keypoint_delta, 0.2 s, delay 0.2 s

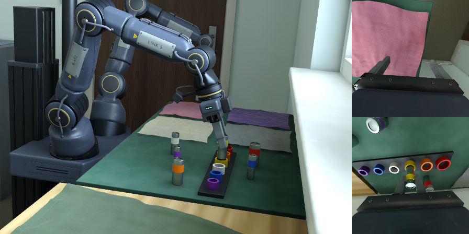R 145 349 1124, 34 94 -8, 23 0 97, 24. L 128 376 1858, 0 100 0, 22 0 98, 110. Base. Camera 1206, 2 25 97, 100 -6 0

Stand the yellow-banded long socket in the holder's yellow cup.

R500507500502501512497501489 L500500500500500500500500500 B500500500
